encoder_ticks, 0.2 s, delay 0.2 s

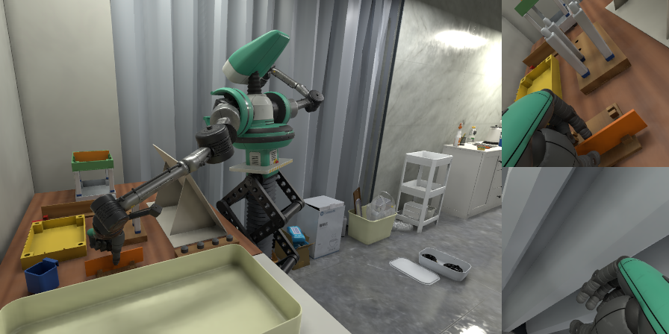R joints 80 120 -33 121 -79 90 -147, 289 -465 462, 1 0 -100, 91 -40 1, 20, tips 15 29 124, 21 65 126, 4 64 125, -12 65 121, -27 67 109. L joints 116 127 -124 49 136 -82 -113, 52 704 44, 10 -5 -99, -89 44 -11, 6, tips 15 -31 124, 16 -61 125, 6 -43 74, -10 -40 66, -21 -39 59. Torso joints 273. Base. Camera -577 1099 479, 47 -85 -25, -87 -50 4
2960,3414,1675,3428,1153,3072,370,20,15,29,124,21,65,126,4,64,125,-12,65,121,-27,67,109,3362,3492,634,2600,3593,1114,766,6,15,-31,124,16,-61,125,6,-43,74,-10,-40,66,-21,-39,59,273,0,0,2048

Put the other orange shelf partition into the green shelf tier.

2960,3415,1675,3428,1153,3072,370,21,15,29,124,21,65,125,4,64,125,-12,65,121,-28,66,109,3361,3492,635,2601,3593,1114,766,0,15,-41,125,16,-54,126,6,-43,74,-10,-40,66,-21,-39,59,273,0,0,2048
